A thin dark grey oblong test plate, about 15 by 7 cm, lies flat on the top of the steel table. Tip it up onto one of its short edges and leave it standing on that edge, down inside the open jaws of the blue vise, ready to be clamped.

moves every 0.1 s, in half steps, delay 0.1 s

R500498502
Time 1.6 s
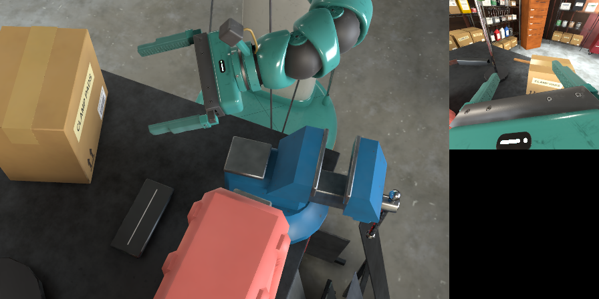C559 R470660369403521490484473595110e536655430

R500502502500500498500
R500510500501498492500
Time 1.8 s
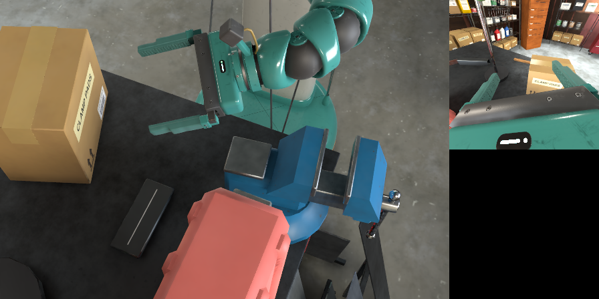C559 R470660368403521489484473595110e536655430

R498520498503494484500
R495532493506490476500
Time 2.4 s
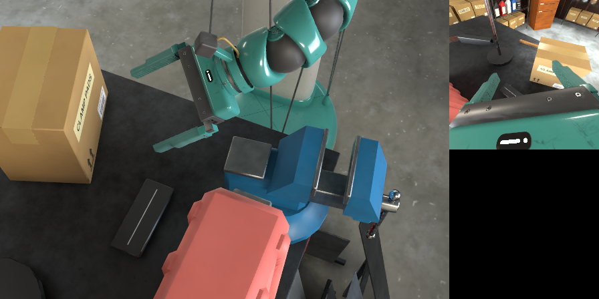C559 R469671365413545482467473591110e533647432

R499546492505486472500
R500530496504490482500
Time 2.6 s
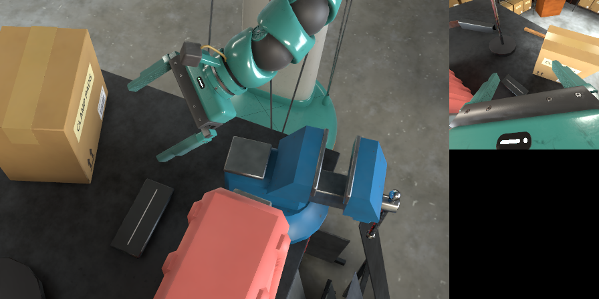C559 R469677364419555479459475588110e531642433

R500522496503492488500
R498518498503492490500
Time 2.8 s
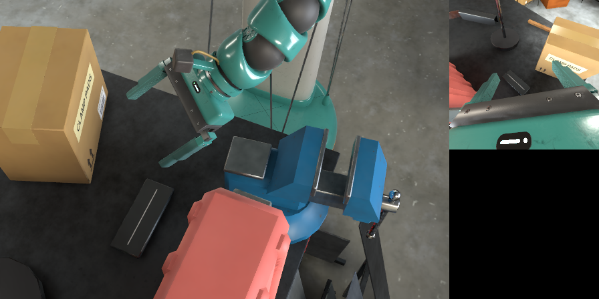C559 R469680363423560477455476586110e529639433

R496516500501494492500
R494516499499496492500
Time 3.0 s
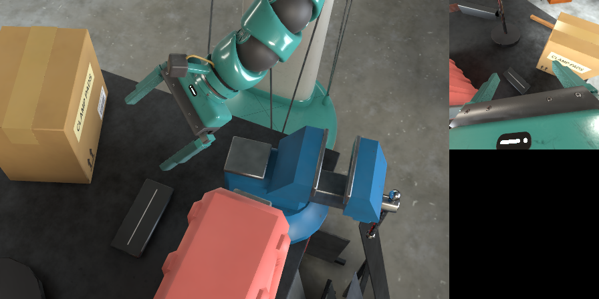C559 R468682363425562476453476585110e527637433

R498516498501494490500
R496516498501494490500
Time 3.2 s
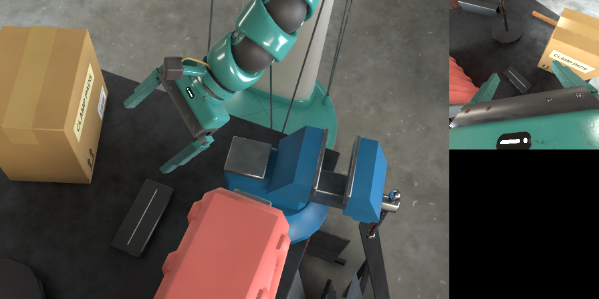C559 R468684363428564475451478584110e526637434

R498520496501490492500
R501526494501488494500e432622502
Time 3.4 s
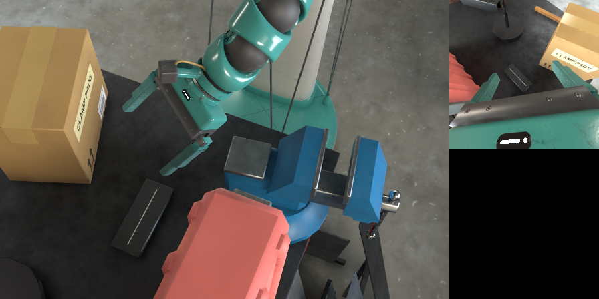C559 R467686362431567473448480583110e524642434

R505532492501486492500e426602501
R507540493503484492500e428582501
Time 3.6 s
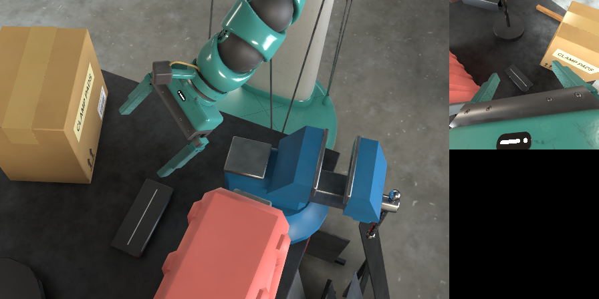C559 R466686362432568472447481583110e520650434

R505540494505484492500e434558502
R498536496503488492500e436544502
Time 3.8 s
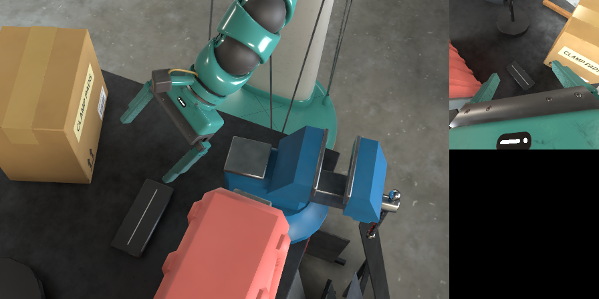C559 R467690361436570469442482579110e513659434

R494540495499486490500e421542505
R492550495499482490500e413544510
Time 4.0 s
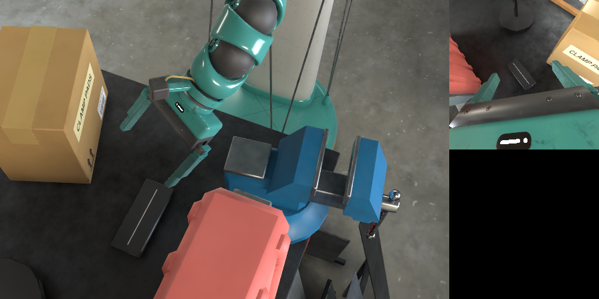C559 R467694360439572467438482576110e506664434

R490556495497480492500e408548514
R488568497495476489500
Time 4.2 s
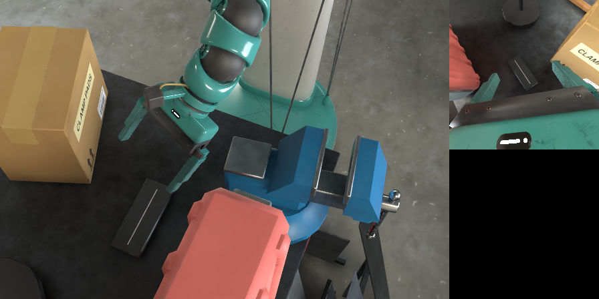C559 R466701359445574461431485571110e497668436

R488578499495472488500
R490582503495470488500
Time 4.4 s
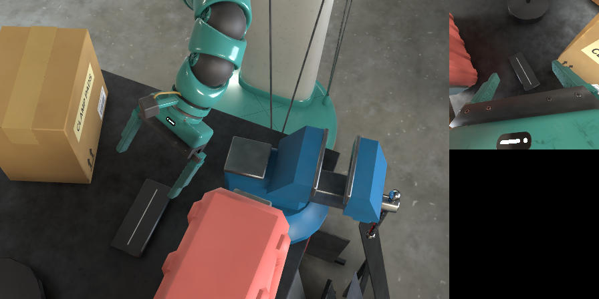C559 R465706359449575457426488566110e487674438

R491580505495468489500
R494574503495470489500
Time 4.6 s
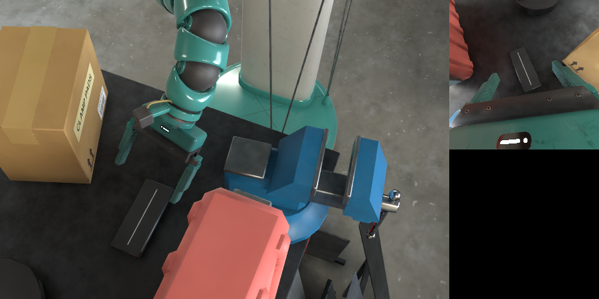C559 R464717359459576449417492555110e476679442

R496560500495476488500
R498542498495484491500
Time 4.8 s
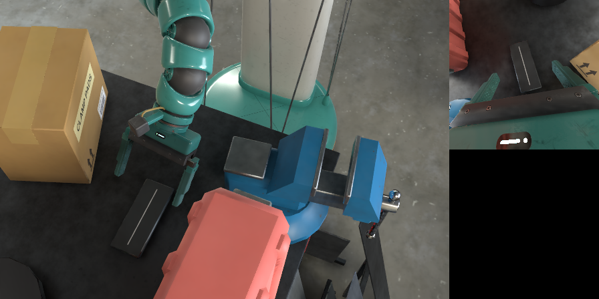C559 R464723360466576445412495548110e468685446

R498524496496490496500
R500510498498494496500
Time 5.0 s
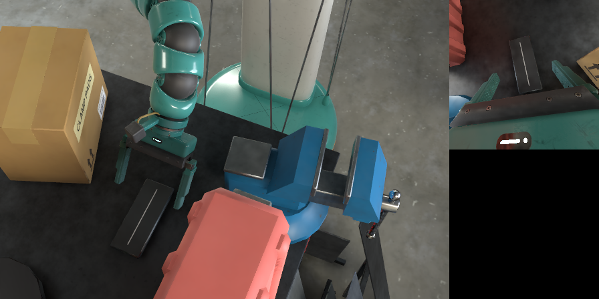C559 R463729360473577442409499541110e464688449

Re502540496
hold
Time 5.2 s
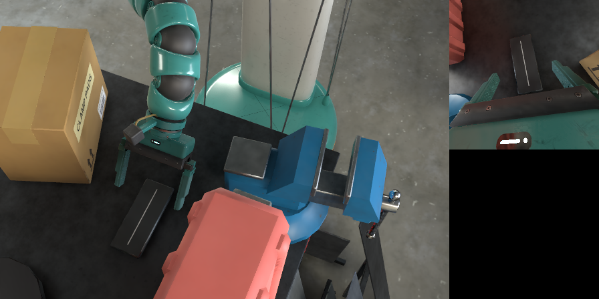C559 R463731360475577441408500539110e463689449

hold
R500498500
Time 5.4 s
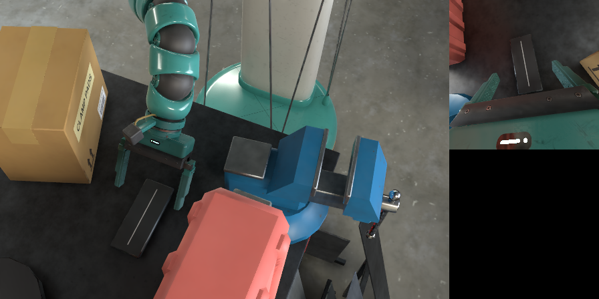C559 R463730359475577441408501539110e464693449

R500502500500500502470
R498514496
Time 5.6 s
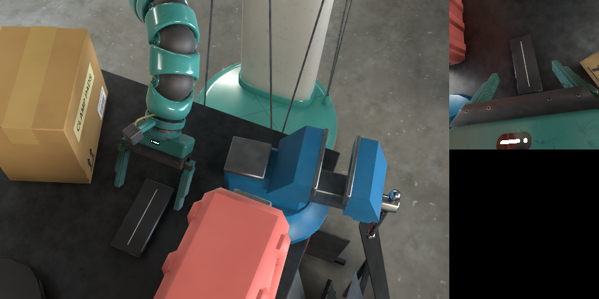C559 R463730359475577441408500540110e464694449

R497528490
R497534488
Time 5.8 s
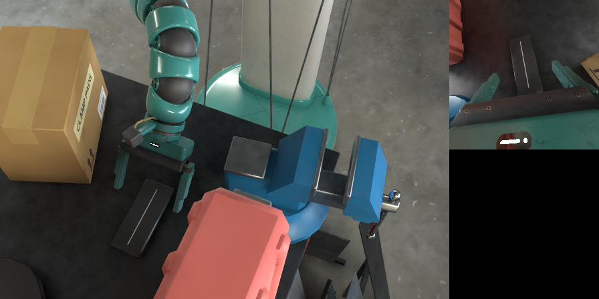C559 R463731359474577441408500539110e464694449

R499534490
R498526496
